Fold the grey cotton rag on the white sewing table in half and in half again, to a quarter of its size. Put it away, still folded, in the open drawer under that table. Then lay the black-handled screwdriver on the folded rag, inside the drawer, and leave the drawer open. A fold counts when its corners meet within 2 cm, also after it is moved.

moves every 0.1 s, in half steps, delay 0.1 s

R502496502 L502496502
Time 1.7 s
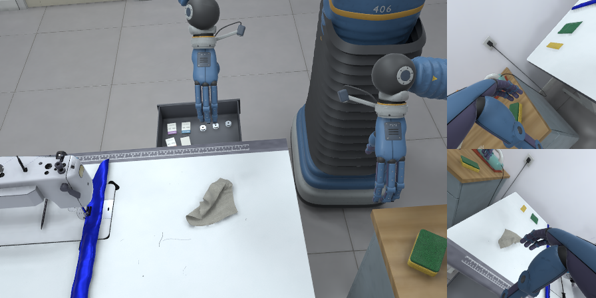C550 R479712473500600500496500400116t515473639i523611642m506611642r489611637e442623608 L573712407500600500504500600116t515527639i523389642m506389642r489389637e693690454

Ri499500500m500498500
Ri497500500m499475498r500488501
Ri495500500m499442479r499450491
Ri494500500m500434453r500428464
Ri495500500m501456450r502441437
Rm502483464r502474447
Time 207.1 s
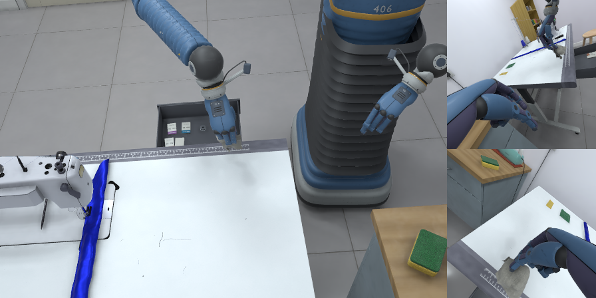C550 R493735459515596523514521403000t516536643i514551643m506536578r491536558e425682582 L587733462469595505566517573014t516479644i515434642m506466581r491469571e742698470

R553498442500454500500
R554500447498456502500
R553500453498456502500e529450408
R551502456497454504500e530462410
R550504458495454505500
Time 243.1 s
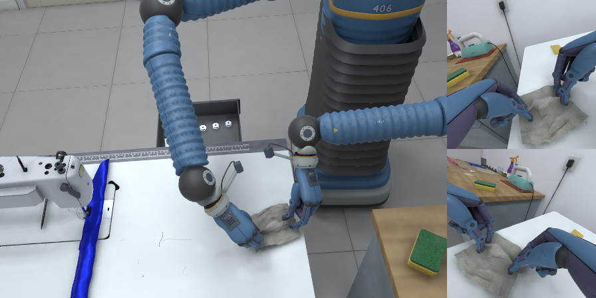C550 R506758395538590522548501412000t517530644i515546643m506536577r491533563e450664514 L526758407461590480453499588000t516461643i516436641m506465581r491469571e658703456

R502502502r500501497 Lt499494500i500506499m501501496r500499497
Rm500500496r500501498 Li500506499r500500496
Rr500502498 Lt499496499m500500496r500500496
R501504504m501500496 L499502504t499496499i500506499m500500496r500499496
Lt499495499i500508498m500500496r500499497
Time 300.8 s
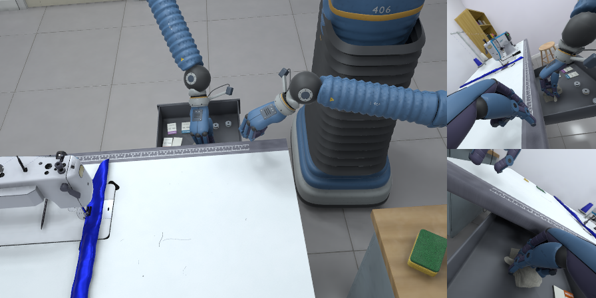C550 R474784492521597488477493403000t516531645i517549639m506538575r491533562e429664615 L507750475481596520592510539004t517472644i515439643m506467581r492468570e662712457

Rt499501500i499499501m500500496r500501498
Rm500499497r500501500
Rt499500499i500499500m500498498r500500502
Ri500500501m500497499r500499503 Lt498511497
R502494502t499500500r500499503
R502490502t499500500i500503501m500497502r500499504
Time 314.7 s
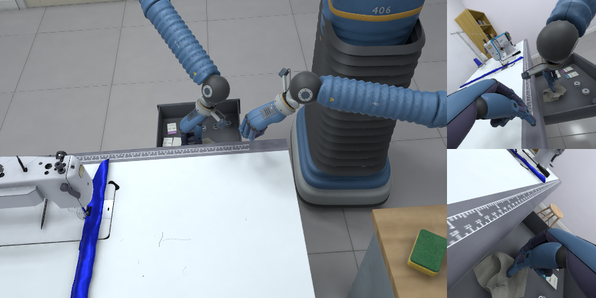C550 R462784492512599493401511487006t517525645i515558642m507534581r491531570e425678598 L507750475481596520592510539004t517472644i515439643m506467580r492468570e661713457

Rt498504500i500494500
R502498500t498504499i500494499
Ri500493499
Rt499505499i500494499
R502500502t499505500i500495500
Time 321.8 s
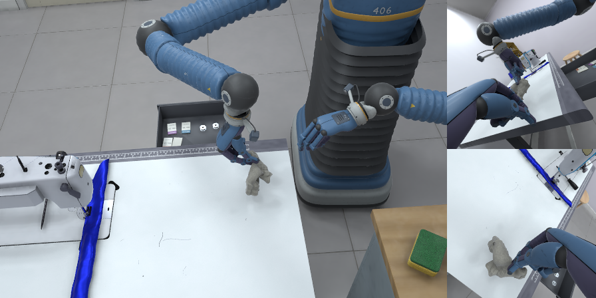C550 R503735438550586499414550497000t517530644i517545643m506537568r491535558e435706541 L544744455452587493580547538004t517472644i515439643m506467580r492468570e711726463

R526522503499502492500
R532536502500502488500
R528542501501500486500
R508542501500500488500
R487538502499500492500
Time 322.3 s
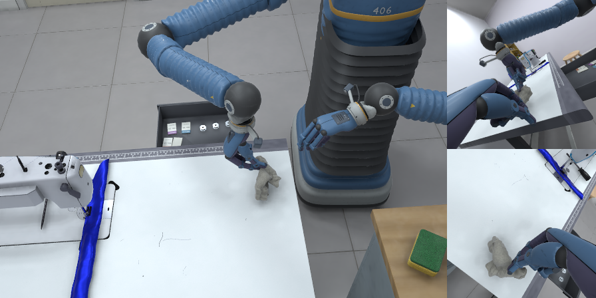C550 R509742438557582499418557498000t517530644i517545643m506537568r491535558e435710542 L544744455452587493580547538004t517472644i515439643m506467580r492468570e710726463

R473532501499500494500
R467528500499500496500
R463526502501500496500
R463526502501500496500
R469524501499500496500e493492519
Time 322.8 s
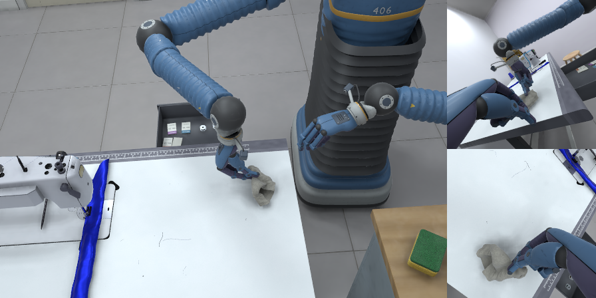C550 R502752438562578500422562498000t517530644i517545643m506537568r491535558e433710548 L544744455452587493580547538004t517472644i515439643m506467580r492468570e711726463

R475518502e496494511
R486506501500502498500
hold
hold
hold
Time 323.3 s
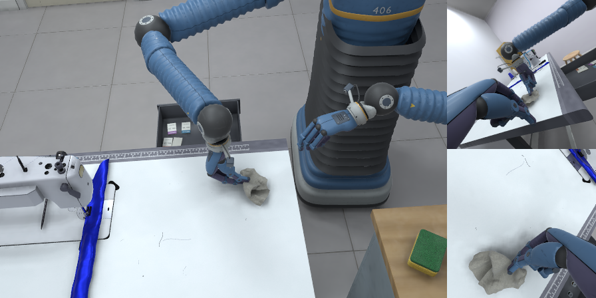C550 R497756438564577499423564499000t517530644i517545643m506537568r491535558e432709552 L544744455452587493580547538004t517472644i515439643m506467580r492468570e711726463

hold
Lt498505497i500502500
Rt498510500i500494496m500499501r500499502 Lt498502497i500506500
Rt498499500i499508498m500498506r500497507 Lt498502497
Rt498491500i499516499m500499507r500497510 Lt497502497i500506500
Rt498488500i499516500m500499505r500497508 Li500506500
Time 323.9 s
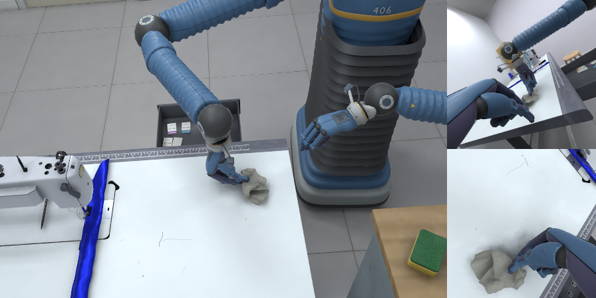C550 R497756438564577499423564498000t517531644i516549641m506535571r491533563e432709552 L544744455452587493580547538000t518464643i515444643m506466580r492468570e711726463

Rr500499505 Li500506500
Rm500500503 Lt498508498i500507500
Ri499506502 Lt498506498i500504498
Rt499499500i499507502m501500503 Li501504498m500500499r500500499
Lt498507498
Ri499508503m501500503 Lt498505497i501505498m500500498r500500498
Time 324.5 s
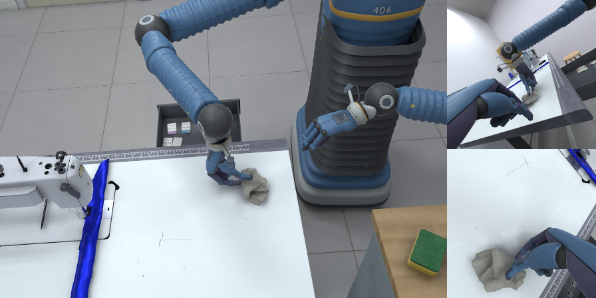C550 R497756438564577499423564498011t517520645i515559641m506534575r491531570e432709552 L544744455452587493580547538000t517460643i515448644m506466580r492468570e711726463

Ri499509503m500500503 Lm500501497r500500497
Lm500501496
Ri499510502m500500503 Lt498509498i500504499m500501498
Lr500500501
Ri499511502m500500503 Lt498510498m500500501
Rt498500499m500500504 Li500504499r500500502
Ri499512502 Lt498510498m500500501
Ri499512503 Lm500500501
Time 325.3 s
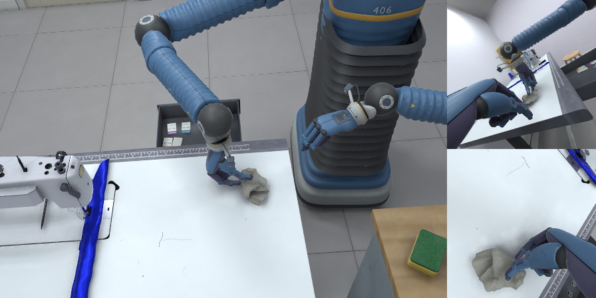C550 R497756438564577499423564498011t516521644i515561641m506534577r491531570e432709552 L544744455452587493580547538000t517458642i514447644m507466578r492468568e710726463

Ri499512503m500501503 Li500503499r500500501
Rt499498499i499512503m500501503 Lm500500501
Ri499513503m500501503
hold
hold
Rm500500502
Ri498513503 Li501503499m499500501
Ri498514503m500500502
Li501504499
hold
R500502502500500500500
Ri498514503m500500502
R502504502i499515503
hold
R502504502 Li500503499
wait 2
R500502502
R486496501i498515502 L497498495502496502500
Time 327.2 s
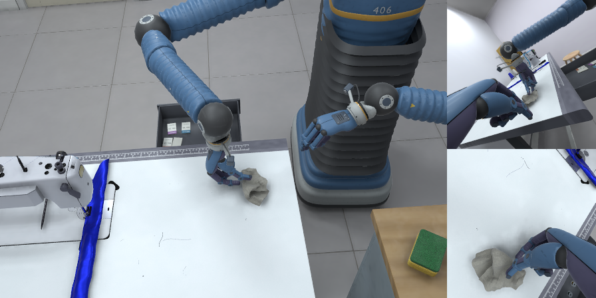C550 R497755437564577499423564498011t516523644i515562642m506534580r491531570e432709552 L544744455452587493580547538000t517458642i515447644m506467580r492468570e710726463

R473488501500498500500t499497498 L490498486506492503500
R473478503497494506500 L484498477509488504500
R483466505491488515500 L479496470511484506500
R500454510485478526500i500501500 L478500466511480506500
R516450513480470531500i502489499 L478500466513480506500
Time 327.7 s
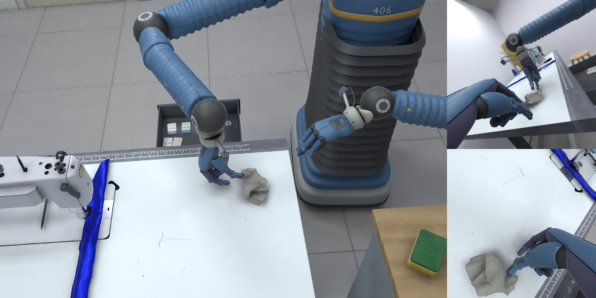C550 R491751438560580500420560493015t517525644i513576644m506535581r491531570e431707554 L540744450450586494575546548000t517458642i515447644m506467580r492468570e706731464

R524460512476464530500i502487498 L478500466513480506500i501503499e461526503
R528474511473460524500 L476500465513480506500e459524503
R529484509472456517500i500496499 L474500465513480504500i501504499
R527488509471454513500 L474502465513480506500
R529492509471454513500 L474498465511480506500
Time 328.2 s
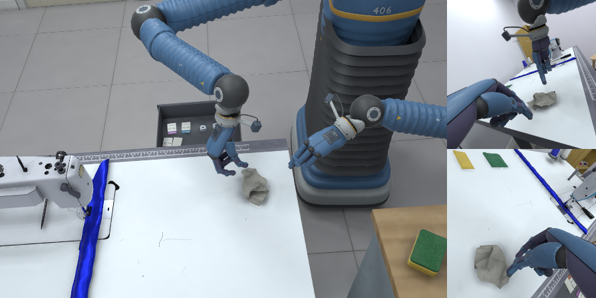C550 R496744440540592497418534454009t517525644i515564642m506535581r491531570e429703557 L533745440447584496562542566000t517458642i516447644m506467580r492468570e697739465

R531494510471456513500 L475500467511482506500
R533496508472458511500 L477498467513482506500i500503499
R529496507474460510500 L479500470511482506500
R523496506481468507500 L484500475508486503500
R515496507487480504500 L489498484506490503500
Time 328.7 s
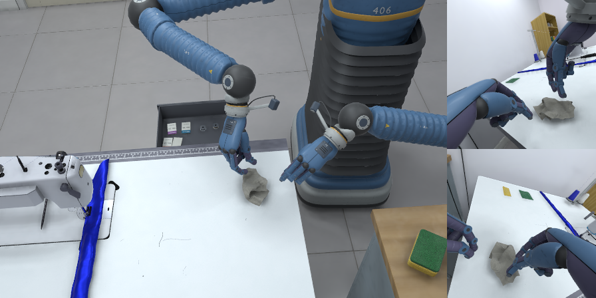C550 R503743441532594488442509419009t517525644i515564642m506535581r491531570e427699567 L526746431443582497547536580000t518458642i516447645m506467580r492468570e686745467

R509496504494490501500 L495496493
Rt499494499
hold
hold
hold
hold
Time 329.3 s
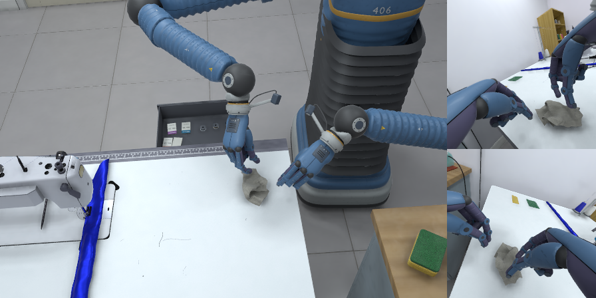C550 R505743442531594486450503413011t517523644i515564642m506534581r491531570e426698570 L524746428442581496543535583000t518458642i516447645m506467580r492468570e683747468

hold
Lm501500500
hold
hold
hold
hold
hold
hold
hold
hold
hold
hold
hold
hold
hold
hold
Li500502499
hold
Li500503499
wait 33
Rt498496499
hold
hold
Rt499497499
hold
hold
hold
R504504501496500497500 L489502496e482496497
R504516501495502495500 L473506491e468494496
R504526501493502493500 L459510489e454498498
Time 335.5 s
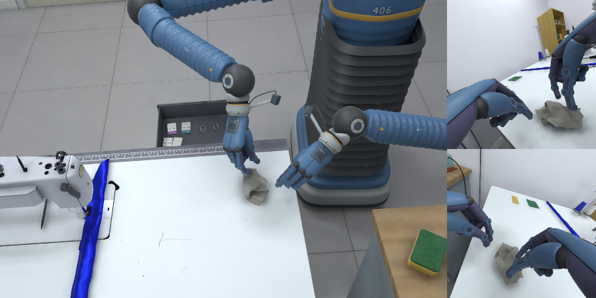C550 R505745442532593484450503414011t516523644i515563642m506534581r491531570e426698570 L523747428442581496543535583000t518458642i515446644m507467580r492468570e683746468

R504532501492500490500 L454512486502498500500e447500501
R504532501492500490500 L456518486
R506524501 L462520487
R506522501 L477524492
R504520499498500500500 L489524496
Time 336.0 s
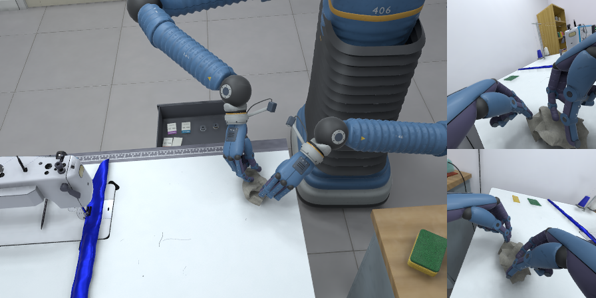C550 R506753441538590479449502414011t516523644i515563642m506534581r491531570e426697573 L511752424442581497543534584000t518458642i515446644m507467580r492468570e672746468

R502518500 L496524499
R502516502 L500520502
L501512504t498501497i501507497m500499499r500500499
Rm501500500 Lt499486495i503520491m500500498r500500497
Rt499497500m501500499 L502496502t501471490i506533481m500500496r500500496
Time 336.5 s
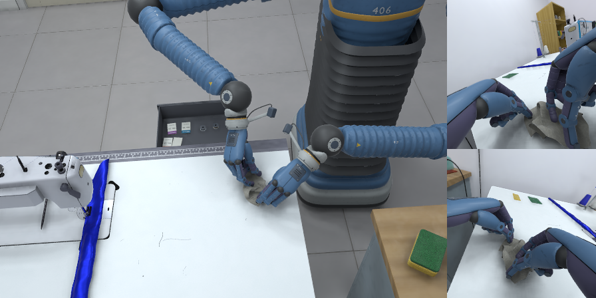C550 R506757441538590479449501414011t516523644i515563642m506534581r491531570e426699573 L510758423442581497543534584000t518456642i516446644m507466579r492468569e670750470

R502498502 Lt502463486i507541474m500500496r500500496
Lm500500496r500499496
Lt501467488i509542474m500500496r500499496
L502494500i510544473m500500496r500499497
Lt501470489m500500496r499499497
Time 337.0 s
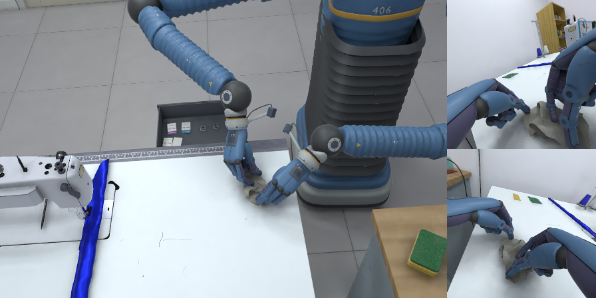C550 R506757441538590479449501414012t517521645i515563642m506534581r491531570e426699573 L510758423442581497543534584000t519447640i513443644m507466573r492467562e670750470

Lt501469489m500500496r499499497
Li510545474m500499497r500499497
Lm500499497r500498498
Lm500499498
Lt500468489i509545473m500498498
R502498500i499500501
R504498501 Lt501468489
R504500501t498499500 Lt501467489
Lm500498499
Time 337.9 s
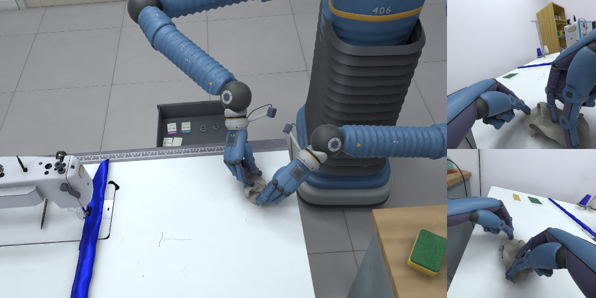C550 R506757441538590478449501414012t517521645i515562642m506534581r491531570e426699573 L510758423442581497543534584000t519448640i513444644m507465567r491464558e670750470

hold
Ri500501500
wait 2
Ri500502500
Rt498502500i500499500
Rt498505500i500496501
hold
Rt498504499i500496500
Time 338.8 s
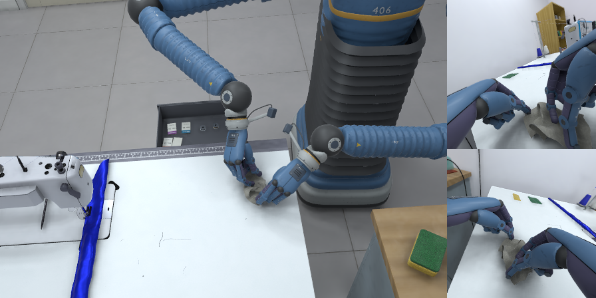C550 R506758441538590478449501414009t517523645i515561642m506534580r491531570e426699573 L510758423442581497543534584000t519448641i513443644m507465567r491464558e670750470

R504502503t498504500i499495500
Rt498504500i499495500
Rt499505499i500496500 Lt499481494i507537481m500499497r500499498
Rt498504499i500496500 Lt499489496i506531486r500499497
R502500500t498504499i500496500 Lt498497498i503523491m500499497r500499497
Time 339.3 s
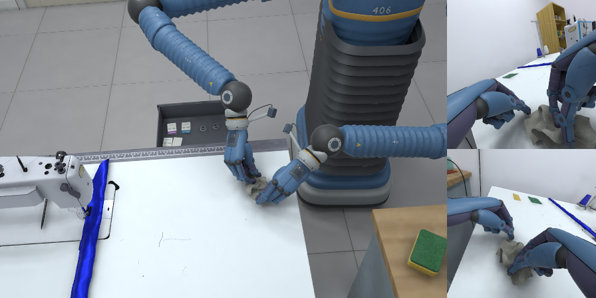C550 R506758441538590478449501414000t517528644i515552642m507535580r491531570e426699573 L510758423442581497543534584000t519449641i513444644m507465567r491464557e670750470

Rt498505500 Lt497504500i501512497m500499497r500499497
R504500501i499497501 Lt497510500i500506499m500498499r500500501
Lt498510499i500505499m500500505r500502507
R504502503t498504499i500501500 Lt498510499i500504500m500501509r500504510
Lm500501511r500504510
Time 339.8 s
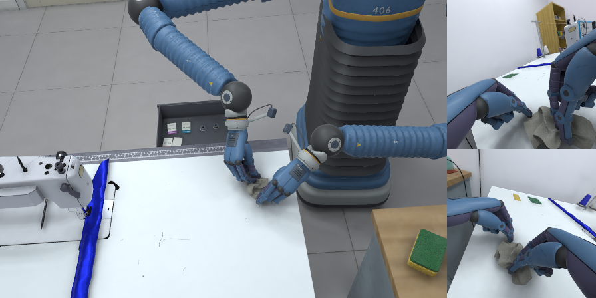C550 R506757440538590478449501414000t516531644i515548642m507535580r491531570e426699573 L510758423442581497543534584000t519456642i513446645m507464566r491464557e670750470

Lm500500510r500502507
Rt499505499 Li500505499r500501505
Rt498505499i499502501 Lm500500504r500500503
Rt498501500 Li500505499m499500503r500500502
Rt498505500i500497499
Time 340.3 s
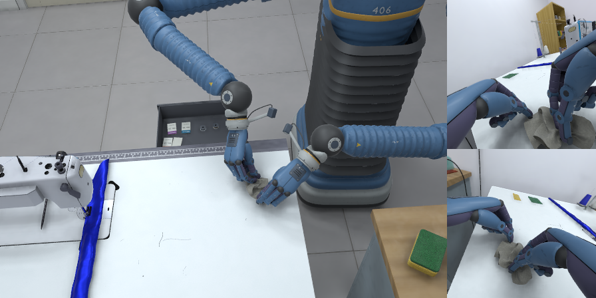C550 R506758441538590478449501414000t516532644i515549641m507536580r491531570e426699573 L510758423442581497543534584000t519457642i513448646m506466579r491468570e670750470

Rt499511499i501492497m500499496r500501497
Rt500516498i502489495m500500496r500500496 Lr500500501
Rm500500496r500500496 Lt499490496i503517492m500499499r500500499
Rm500500496r500501496 Lt500474492i506531483m500500496r500500496
Rt499515499m500500496r500501496 Lt502460486i509542472
Rm500500496r500501497 Li509543471m500500496r500499496
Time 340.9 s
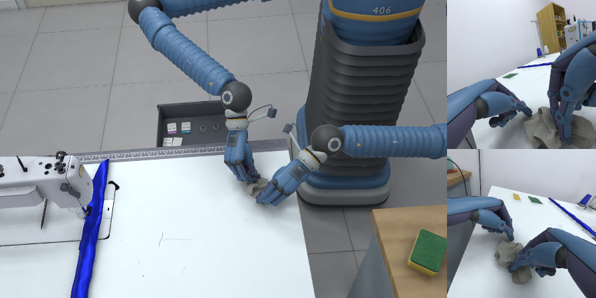C550 R506758441539590479449501414000t517533644i516548641m506537577r491532564e426699573 L510758423442581497543534584000t520452641i514448645m506465578r491468567e670750470

Rm500500496r500501497 Li509542472m500500496r500499496
Rr500501497 Lt493514501i500503499m500500496
Rm500500496r500501497 Lt491518503m500500501r500500502
Rr500501498 Lt492517502m500500504r500501505
Rm500500496r500502498 L500498502i498499501m499500505r500501505
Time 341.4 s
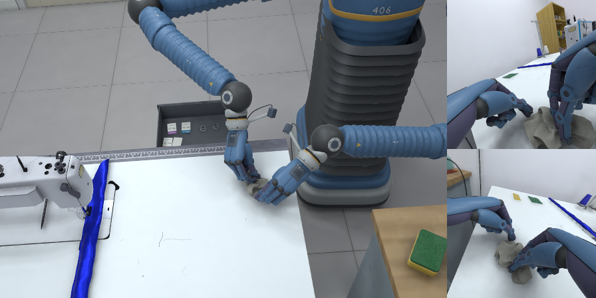C550 R506758441539590479449501414000t517533644i516548641m506537575r491534559e426699573 L510758423442581497543534584000t525451641i515455643m507465575r491468565e670750470

L498502502i498499501m499500504r500501503
L498502502t493512500r500500502
Rm501500496 L498502502i497499501
Lt494512499m500500501r500500501
Li497498501
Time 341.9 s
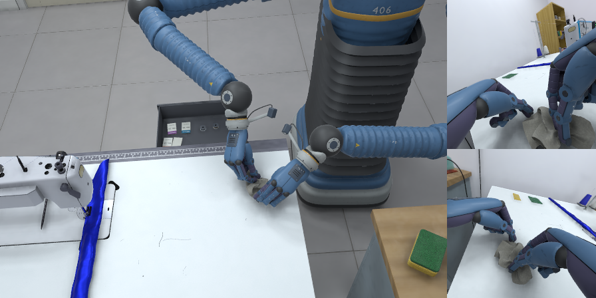C550 R506758441539590479449501414000t517534644i516548641m507537573r491536558e426699573 L509758423442581497543534584000t525452641i515455644m506465579r491468570e669750470

Rm500500496 Li496498501
Lt494512499
L500504500i496499502
R502496500m500500496 Lt495512499
R500490500506502499500 Lt495512498i496499501
R498482498512506500500 Lt495512498
R497470495518508499500m500500496 L502506498t494503498i497505498
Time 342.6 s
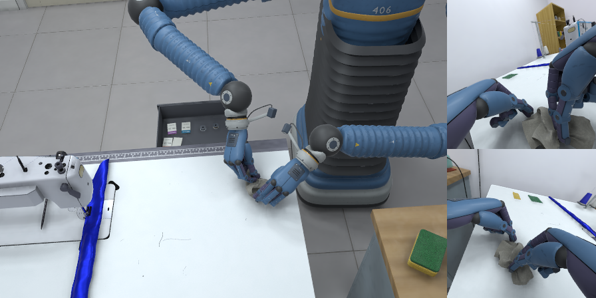C550 R506757441539590481448504414000t517535644i516549641m506537571r491536558e426699572 L509758424441581496543534584000t525451641i514453646m506465580r491469570e669750470

R493462493523510498500 Lt495489495i502518490m500500497r500499498
R490458490527514499500 L502506498500500498500t497474491i505532479m500500496r500500496
R486464489531516499500m501500497 Lt497467487i507538472m501500496r500500496
R484468487529516497500 Lt492516501i498499501m500500496r500499496
R484470487527514497500 L502502502t496473489i505529481m500500496r500499496
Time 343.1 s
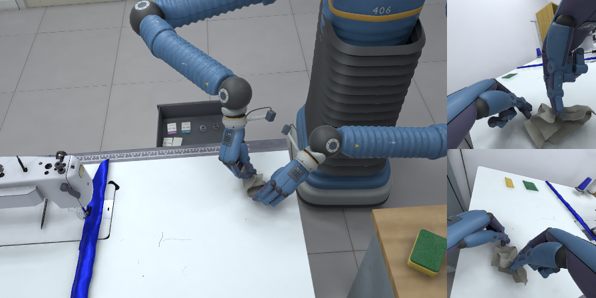C550 R503749439539592498439524425000t517535644i516549641m507537569r491536558e428703563 L509759423442581497543534584000t527445639i516461639m506465576r491468566e669750470

R487476492520510500500 L502502502t496470488i505529481m500500496
R493484495512506500500 Li506531478m500500496r500499497
R498490498506504501500 L502502502t495474490i505527482m500500496r500499497
L500502502m500500496r500499497
R502496502 Lt494476490i505525484m500499496r500499497
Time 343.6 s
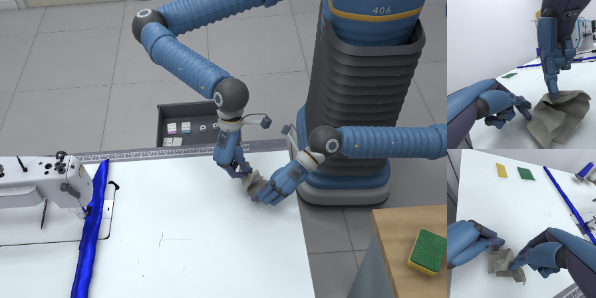C550 R500745437541591507434534433000t517535644i515549641m507537568r491536558e430705555 L509759423442581497543534584000t527440638i517464637m507464570r491466560e669750470

L502504502t493476491m500499496r500498498
hold
L500504500
R502498500
hold
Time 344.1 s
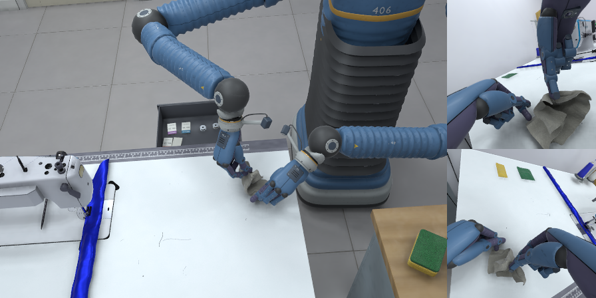C550 R500745437540591507434534433000t517535644i515549641m507537568r491536558e430705555 L509759423442581497543534584000t527436639i517465636m507463566r491464558e668750470

hold
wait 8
L508488501t495484493i505521487m500500501
L511480504t493504501i501505496m500502504r500502504
L516472513t491531506i498484504m500502510r500501508
L516472523t490540505i497476505m500502511r500503511
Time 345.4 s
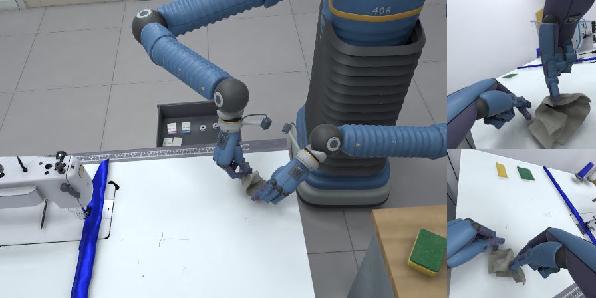C550 R500745437540591507434534433000t517535644i515549641m507537568r491536558e430706555 L510757424442582497543534584000t527440640i517463637m507464569r491466560e669750470

L513474527i498478505r500503508
L512482526t491529502m500501504
R502496502 L507490518t493510500i500493502m500500502
hold
Lt498502499
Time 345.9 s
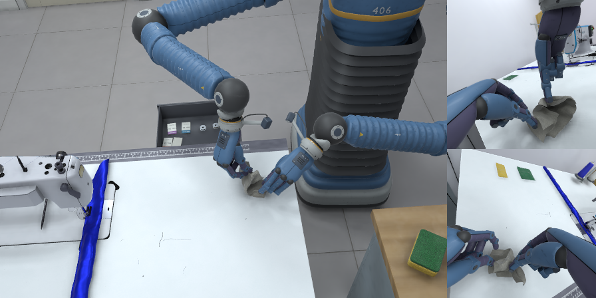C550 R500745437540591507434534433000t517535644i515549641m507537568r491536558e430705555 L512753429442581497543534584009t517477645i515439642m507467579r491469570e672750470

Lm500499501
hold
Lm499499501
hold
Lm500499501
hold
L494502499t499503499
L486506498
L482508497e480498500
L484506497m500499501
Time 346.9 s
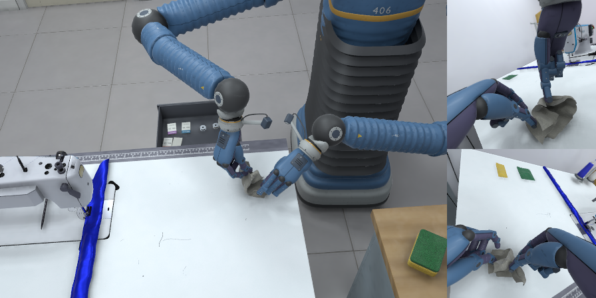C550 R500745437540591507434534433000t517535644i515549641m507537568r491536558e430705555 L511754428442582497543534584008t517475644i515439643m506466580r491469570e670750470

L490502498498500502500
hold
Lm500500501
L504496501t498503499
hold
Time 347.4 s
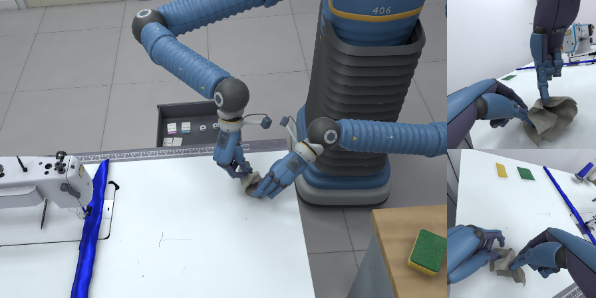C550 R500745437540591507434534433000t517535644i515549641m507537568r491536558e430705555 L508755428442581496543535583008t517475644i515439643m506466580r491469570e668750470

Lt498503500m501500500
hold
L500498502
L498500502m500499500
L498502502
L498502502
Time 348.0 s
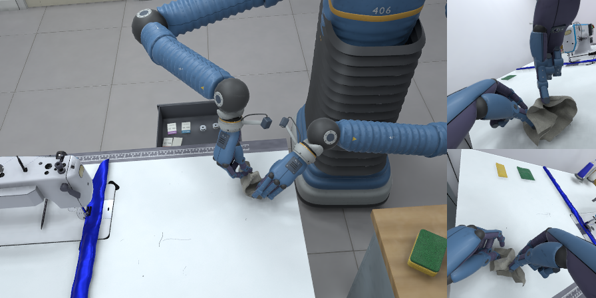C550 R500745437540591507434534433000t517535644i515549641m507537568r491536558e430705555 L508756428442581496543535583009t517477644i515439642m507466580r491469570e668751471

hold
Lt497502500
hold
Lt497503500
hold
R496496501504502499500 Lt496504500
R490496500509504496500 L500502502
R480498500513508494500
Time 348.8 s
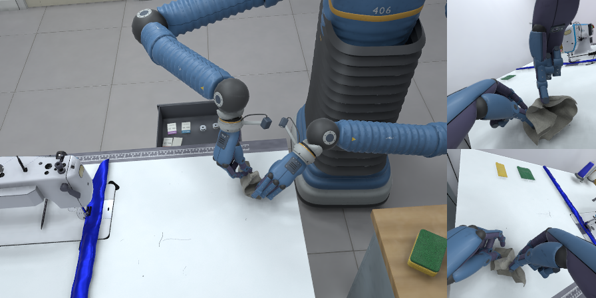C550 R500745437541591508434535434000t517535644i515549641m507537568r491536558e430706555 L508756428442581496543535583009t516476645i515439642m507466580r491469570e668751471

R469500501519514493500 L500504500t495504500
R465504500522516492500 L500504500500500500500t495505499
R468508498520514491500
R468516498518510491500 Lt495505499
R467520500518508491500
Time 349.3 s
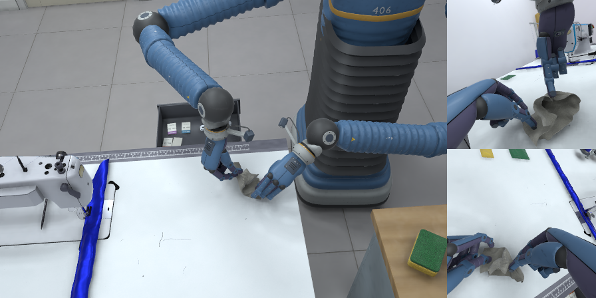C550 R492747438549586517430550449000t517535644i515549641m507537568r491536558e431706552 L507756428442581497543534583009t516477644i515439642m506466580r491469570e667751471

R469524501516508491500 Lt494505499
R474526499516508493500 Lt494506499
R478524500513506494500
R484520499511504494500
R490510500
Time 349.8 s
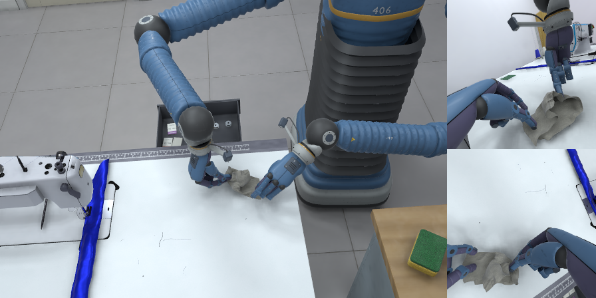C550 R485753438557578526432562462000t517535644i515549641m507537568r491536558e432709551 L507756428442581497543534583010t516477644i515439642m506466580r491469570e667751471

hold
Lt493507499
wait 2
Rt499512498 L500506500
Rt499505499i501495497m500499501r500499503
Rt498494500i500505500m500497508r500496508 L502506502t493507499
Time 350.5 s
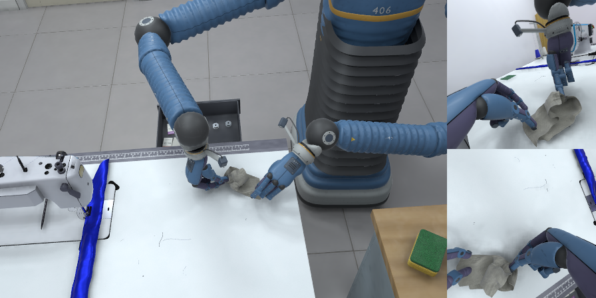C550 R483755437559576527433564464000t517535644i516549641m507537568r491536558e432709550 L507756428442581497543534583010t515477644i515439642m506466580r491469570e667751471

Rt498488501i499512501m500498506r500498509
Rt498487501i499513502m500498509r500499507 Lt493508499
Ri499508501r500499506
Rt498496500i500502500m500500506
Rm500500503r500499502
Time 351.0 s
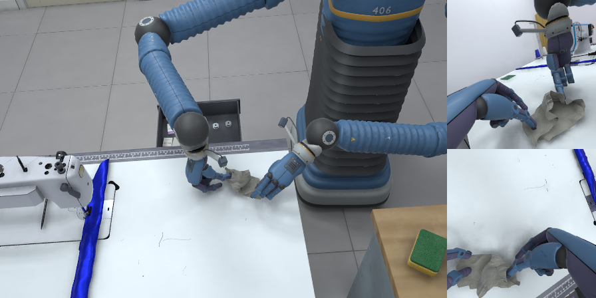C550 R483755437559576527433564464010t516522645i515561642m506533577r491532570e432709550 L507756428442581497543534583010t515477645i515439642m506466580r491469570e667751471

Lt493509499
Rm500501503
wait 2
R498494500t499500500i500499500
R487488494
R477480490498500502500 Lt492510499
R481472493488494508500 Lt492510498
